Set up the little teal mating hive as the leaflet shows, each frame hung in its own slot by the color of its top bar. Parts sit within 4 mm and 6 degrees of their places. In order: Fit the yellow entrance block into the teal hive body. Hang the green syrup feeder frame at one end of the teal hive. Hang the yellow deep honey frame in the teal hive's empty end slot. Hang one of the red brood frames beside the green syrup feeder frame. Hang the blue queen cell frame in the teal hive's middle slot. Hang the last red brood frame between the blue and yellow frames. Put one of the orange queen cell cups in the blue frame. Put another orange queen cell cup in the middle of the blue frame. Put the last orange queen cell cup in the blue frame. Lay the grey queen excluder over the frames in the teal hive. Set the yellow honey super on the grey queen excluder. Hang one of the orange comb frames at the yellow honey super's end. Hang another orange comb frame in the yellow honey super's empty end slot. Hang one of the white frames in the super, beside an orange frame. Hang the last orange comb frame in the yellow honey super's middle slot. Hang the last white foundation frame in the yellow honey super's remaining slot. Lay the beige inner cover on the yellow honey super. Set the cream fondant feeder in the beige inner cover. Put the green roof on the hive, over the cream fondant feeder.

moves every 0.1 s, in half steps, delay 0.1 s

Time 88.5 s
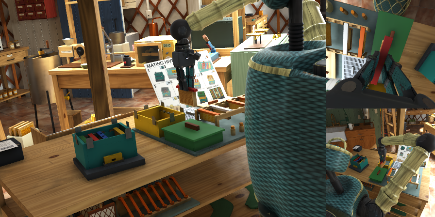C516 R512601690502600499415501448017e628506702

R404492445e402492475
R405492443500504502500e405496471
R403490443e407498470
R404492445498504502500e407502468
R404492445498504500500e408506464
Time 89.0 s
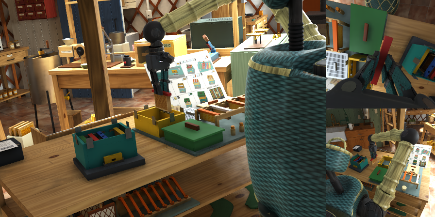C516 R486599674502600497413501451017e601504695

R404492445e408510462
R403494443500504502500e410512460
R405494443500504502500e413516456
R404496445500504502500e413520454
R404500445e413524452
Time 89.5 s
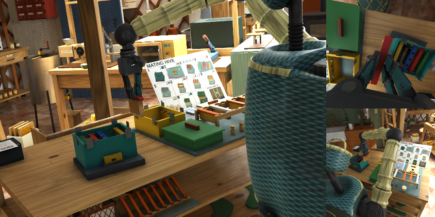C516 R460597658503600496411501454017e575507683

R406504447500502502500e415526453
R419514453e427530458
R436522463500502502500e440530466
R462528479
R485526492
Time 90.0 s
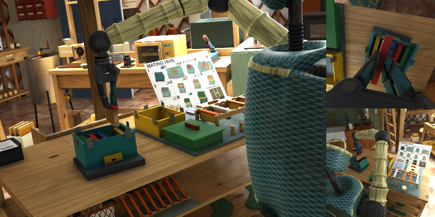C516 R439601646503600495411501455017e554515671

R496516499
hold
hold
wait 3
R502498502
hold
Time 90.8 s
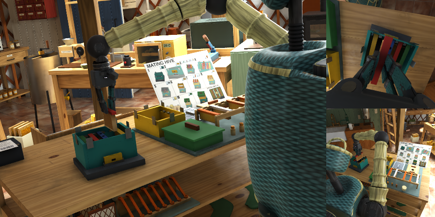C516 R438604645502600496411500455017e551517670

hold
hold
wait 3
R502508500
R502518498
R500534498
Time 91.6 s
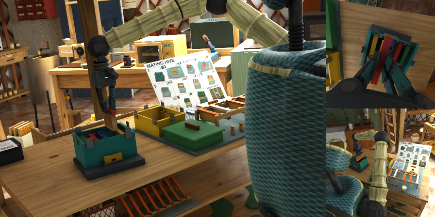C516 R438605645502600496411500455017e552517670

R500546498e489520509
R501552496e489522511
R503552496e487520508
R503546496500500500500
R503540496
